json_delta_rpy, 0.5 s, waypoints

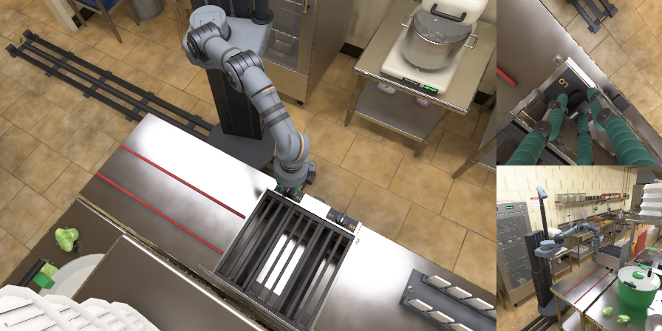R 552 401 1022, -1 0 -100, -95 31 1, 36. Base. Camera 975 455 2072, -41 -18 -89, -25 97 -8

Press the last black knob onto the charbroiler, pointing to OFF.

{"arm": {"position": {"x": 0.6, "y": 0.8, "z": -12.8}, "rotation": {"roll": 0.1, "pitch": -0.1, "yaw": 0.0}, "grip": 0.20}, "base": {"forward": 0.1, "left": 0.2, "turn_left": 0.0}}
